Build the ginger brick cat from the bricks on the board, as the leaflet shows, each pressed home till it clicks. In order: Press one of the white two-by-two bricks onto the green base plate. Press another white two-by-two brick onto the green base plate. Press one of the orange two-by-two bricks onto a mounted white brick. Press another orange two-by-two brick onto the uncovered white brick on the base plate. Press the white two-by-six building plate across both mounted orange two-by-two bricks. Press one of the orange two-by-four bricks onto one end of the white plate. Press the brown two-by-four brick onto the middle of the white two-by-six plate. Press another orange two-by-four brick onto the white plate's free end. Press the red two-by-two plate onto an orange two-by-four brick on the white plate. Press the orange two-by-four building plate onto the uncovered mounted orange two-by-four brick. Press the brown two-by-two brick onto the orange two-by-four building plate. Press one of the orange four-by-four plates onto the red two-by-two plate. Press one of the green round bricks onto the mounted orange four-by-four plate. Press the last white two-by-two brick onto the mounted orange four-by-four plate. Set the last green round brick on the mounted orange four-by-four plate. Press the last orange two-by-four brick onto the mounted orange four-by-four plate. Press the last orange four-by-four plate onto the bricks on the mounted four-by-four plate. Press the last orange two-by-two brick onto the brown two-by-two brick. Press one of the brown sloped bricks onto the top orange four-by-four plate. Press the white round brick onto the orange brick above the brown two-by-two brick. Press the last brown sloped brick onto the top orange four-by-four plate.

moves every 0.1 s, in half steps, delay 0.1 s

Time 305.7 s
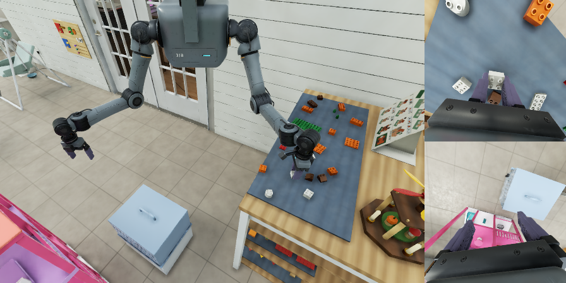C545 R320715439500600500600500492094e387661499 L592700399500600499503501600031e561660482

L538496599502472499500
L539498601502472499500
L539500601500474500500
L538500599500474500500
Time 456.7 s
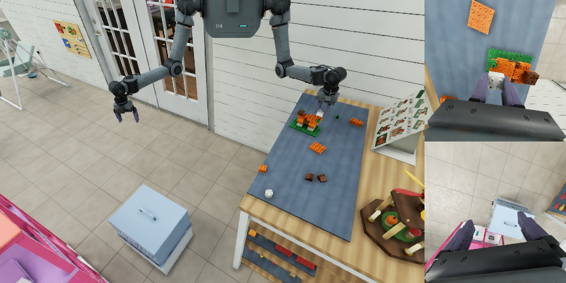C545 R371700497500600500600500494094e437646559 L642678479500600501422500562031e608650557

L497518499
L497524499
L500526500
L500520500497502499500
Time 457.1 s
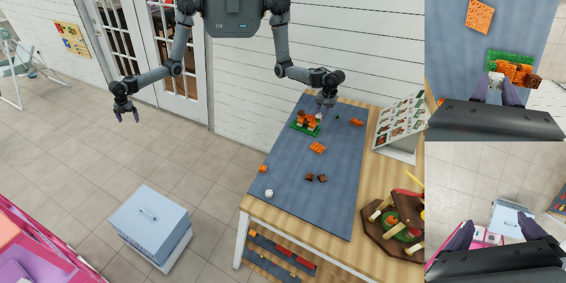C545 R371700497500600500600500494094e437646559 L642683478500600501422499562031e606651557

L499514498
L499510498500500500500
L499506498
L501502497
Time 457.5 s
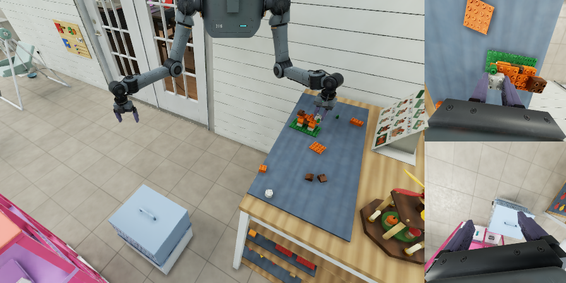C545 R371700497500600500600500494094e437646559 L642685478500600500422500563031e605651558

hold
L502502499
L500502500
L498502501
L496502501
